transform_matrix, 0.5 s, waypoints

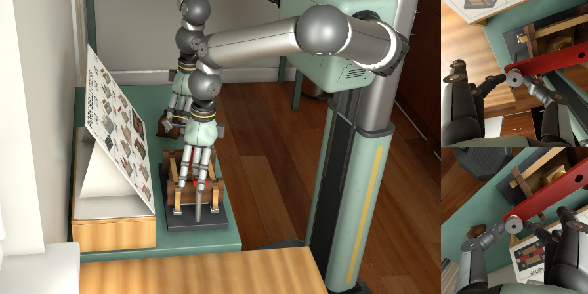R 435 -77 188, 0 1 -100, 73 69 1, 30, tips 0 -25 145, 23 78 145, 0 22 147, -23 78 145. L 500 165 190, 1 1 -100, -61 -79 -1, 30, tips 0 25 145, 23 -87 142, 0 -22 147, -23 -79 144. Base. Camera 1033 1304 1078, -38 -74 -55, -91 42 6
right matrix: -0.685 0.728 0.004 0.435 0.728 0.685 0.009 -0.077 0.004 0.009 -1.000 0.188; gripper: 0.030; thumb: 0.000 -0.025 0.145; index: 0.023 0.078 0.145; middle: 0.000 0.022 0.147; ring: -0.023 0.078 0.145
left matrix: 0.792 -0.610 0.007 0.500 -0.610 -0.792 0.005 0.165 0.002 -0.008 -1.000 0.190; gripper: 0.030; thumb: 0.000 0.025 0.145; index: 0.023 -0.087 0.142; middle: 0.000 -0.022 0.147; ring: -0.023 -0.079 0.144
base: 0.000 0.000 0.000

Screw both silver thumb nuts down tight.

right matrix: -0.958 -0.285 0.004 0.433 -0.285 0.958 0.008 -0.076 -0.006 0.006 -1.000 0.189; gripper: 0.036; thumb: 0.000 -0.027 0.144; index: 0.023 0.084 0.142; middle: 0.000 0.026 0.146; ring: -0.023 0.083 0.142
left matrix: 0.903 0.429 0.002 0.498 0.429 -0.903 0.000 0.165 0.002 0.001 -1.000 0.189; gripper: 0.036; thumb: 0.000 0.028 0.145; index: 0.023 -0.090 0.139; middle: 0.000 -0.026 0.147; ring: -0.023 -0.085 0.141
